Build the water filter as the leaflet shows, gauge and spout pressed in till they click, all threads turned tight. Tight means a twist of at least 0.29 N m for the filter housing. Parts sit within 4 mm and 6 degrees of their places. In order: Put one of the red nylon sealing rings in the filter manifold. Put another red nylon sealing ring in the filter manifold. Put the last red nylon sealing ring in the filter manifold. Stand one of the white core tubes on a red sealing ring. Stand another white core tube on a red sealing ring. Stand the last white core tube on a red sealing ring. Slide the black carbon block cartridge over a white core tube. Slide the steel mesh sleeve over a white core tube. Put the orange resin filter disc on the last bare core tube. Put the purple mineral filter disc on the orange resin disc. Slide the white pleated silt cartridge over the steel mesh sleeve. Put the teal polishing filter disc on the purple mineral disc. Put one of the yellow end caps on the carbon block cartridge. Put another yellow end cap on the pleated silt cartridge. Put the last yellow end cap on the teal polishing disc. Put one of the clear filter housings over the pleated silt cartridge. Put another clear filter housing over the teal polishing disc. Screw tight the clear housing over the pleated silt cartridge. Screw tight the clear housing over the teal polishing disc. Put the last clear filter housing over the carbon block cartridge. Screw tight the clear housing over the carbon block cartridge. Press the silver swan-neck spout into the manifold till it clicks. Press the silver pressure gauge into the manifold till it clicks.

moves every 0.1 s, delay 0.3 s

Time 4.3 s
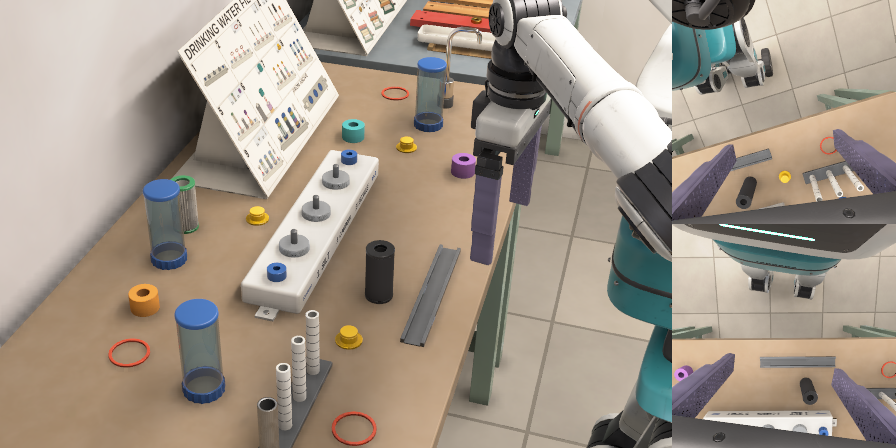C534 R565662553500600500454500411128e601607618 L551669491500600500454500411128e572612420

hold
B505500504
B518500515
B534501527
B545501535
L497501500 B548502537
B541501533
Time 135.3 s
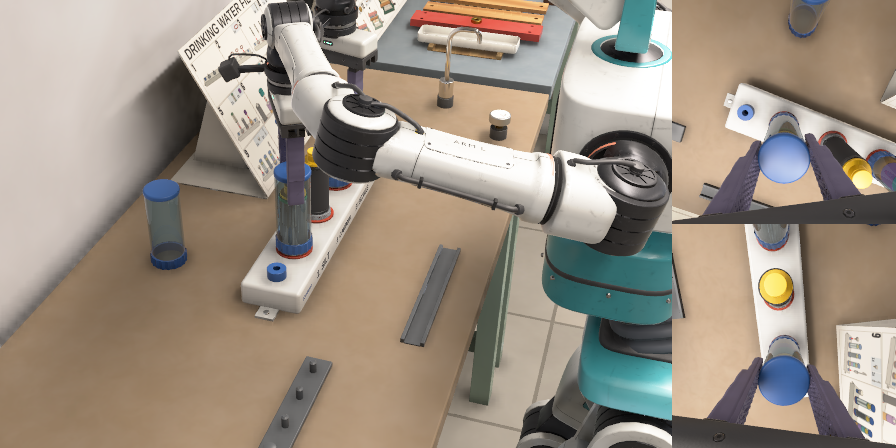C534 R502702616500600500422500562055e569633651 L485702566500600500490500600055e507639494

R500500500500554500500e502491497 L501500499500554500500
R501500500500554500500 L501500499500554500500
R501500500500554500500 L500500499500554500500
R500500500500554500500 L500500499500554500500
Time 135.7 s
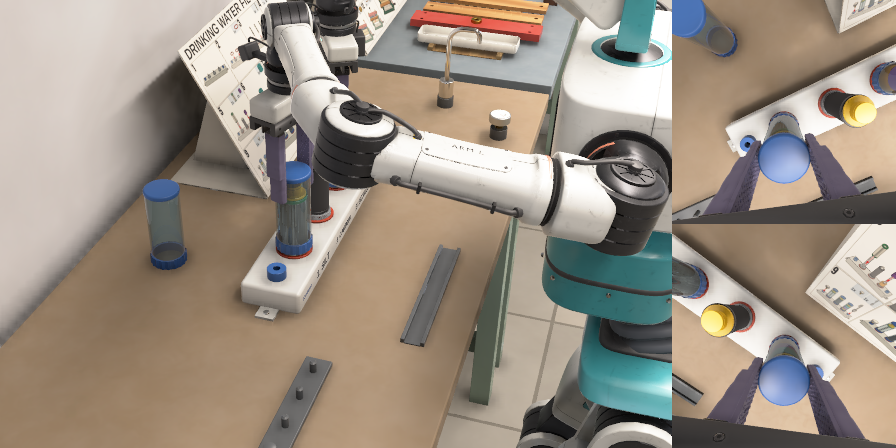C534 R502702616500600500493500600055e569631650 L485702567500600500566500575055e506641494

R500500500500554500500 L500500498500554500500
R501500500500554500500e501490496 L500500498500554500500
R501500500500554500500 L500500498500554500500
R501500500500554500500 L500500499500554500500
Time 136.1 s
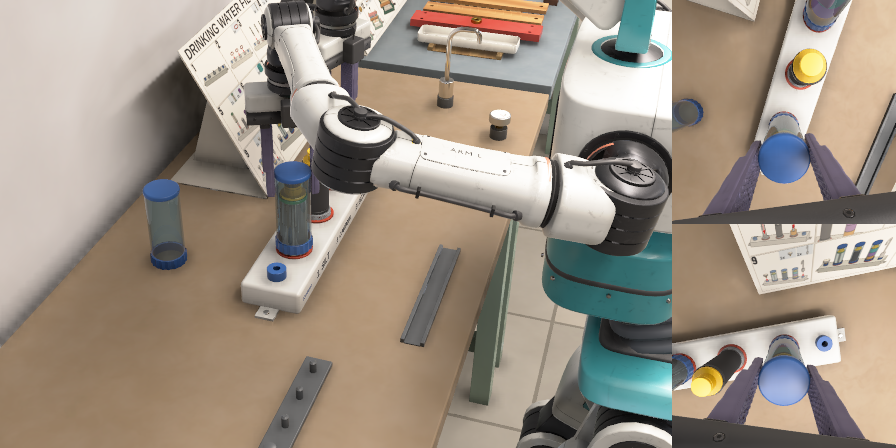C534 R502702616500600500568500573055e570627648 L485703567500600500600500502055e506643495

R501500500500554500500 L499500499500554500500
R501500500500554500500 L499500499500554500500
R501500500500550500500e501489493 L499500499500550500500
R501500500500531500500 L499500499500531500500
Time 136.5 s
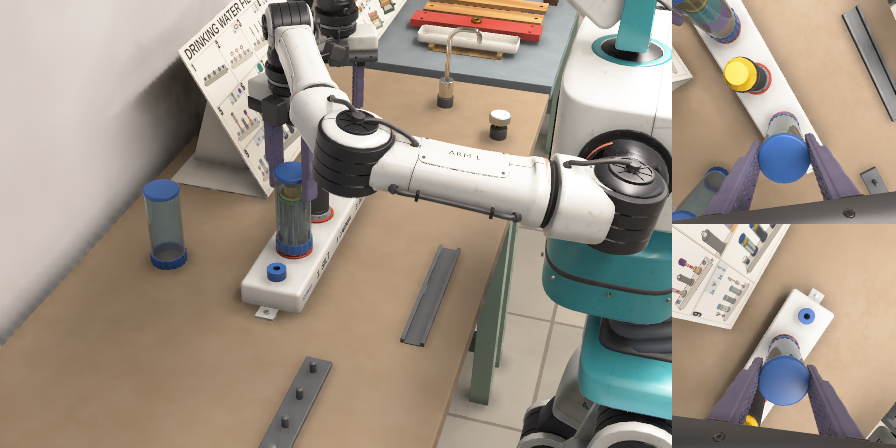C534 R502702616500600500600500499055e570623647 L485703567500600500569500428055e506644495

R501500500500511500500 L499500499500511500500
hold
hold
R501500500500499500510 L499500499500499500510
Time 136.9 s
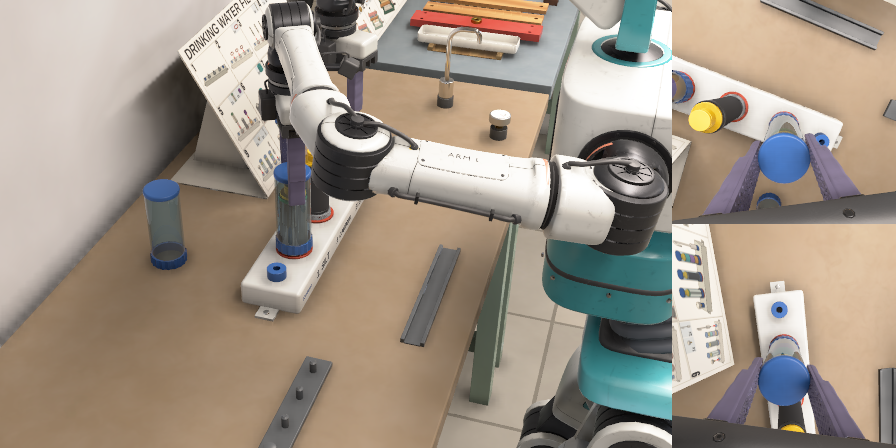C534 R502702616500600500583500444055e570620644 L486703567500600500518500402055e506645495

hold
hold
hold
R499500500500496500500 L500500500500496500500
R499500500500477500500 L500500500500477500500
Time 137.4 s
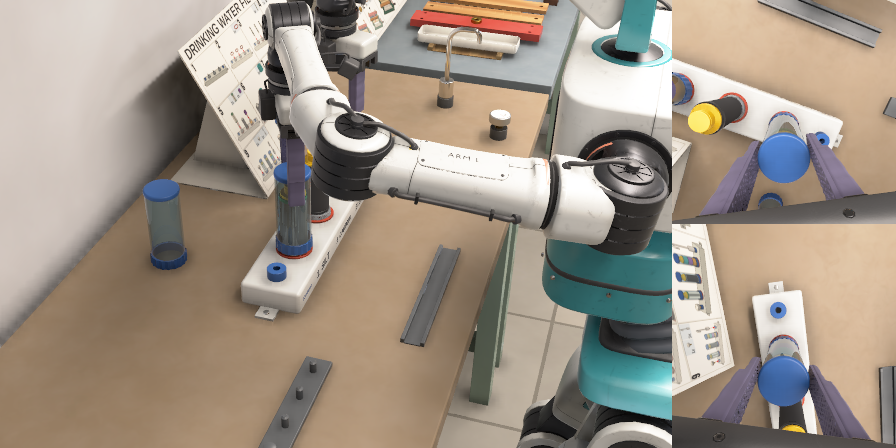C534 R502702616500600500583500444066e570620644 L485703566500600500517500402066e506645495

R500500500500457500500 L500500500500457500500
R501500500500448500500 L500500500500448500500
R500500500500446500500 L500500500500446500500e501494499
R500500500500446500500 L500500500500446500500
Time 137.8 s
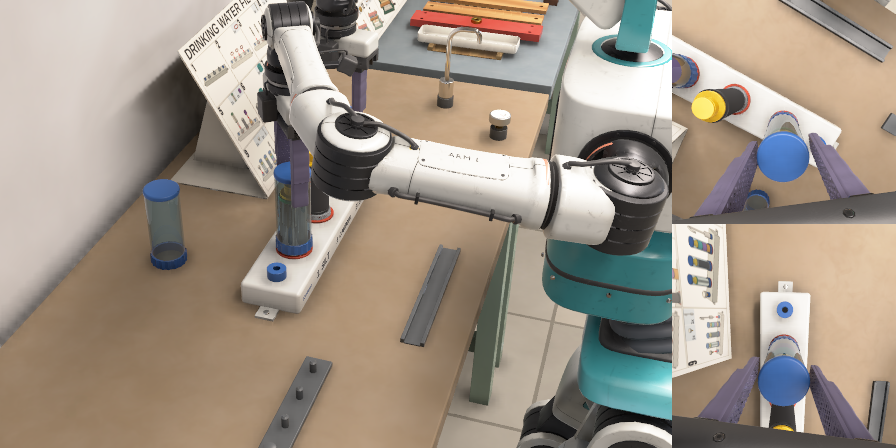C534 R502702616500600500594500465065e570621645 L485703566500600500541500409065e506645495

R500500500500446500500 L500499501500446500500
R500500500500446500500 L500500501500446500500
R500500500500446500500e500505503 L500500500500446500500
R500501500500446500500 L500500500500446500500
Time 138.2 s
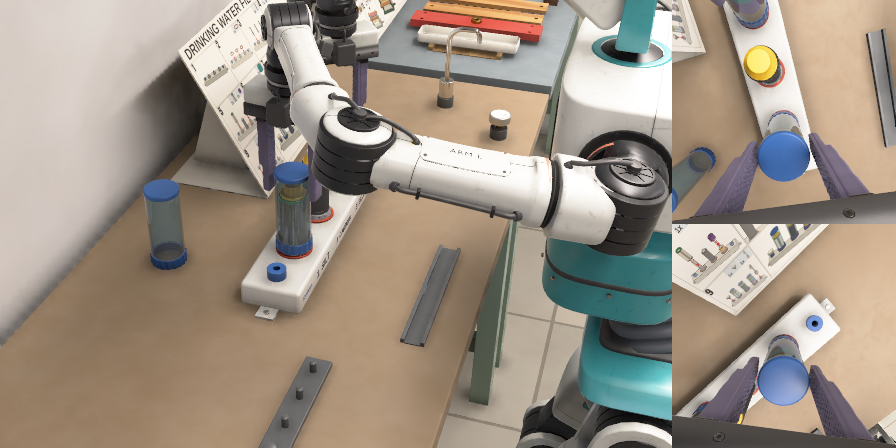C534 R502702616500600500589500545065e570625647 L485703566500600500594500467065e506643495

R500500500500446500500 L500500500500446500500
R500500500500446500500 L500500500500446500500
R500500500500446500500 L500500500500447500500
R500500500500446500500 L500500500500447500500
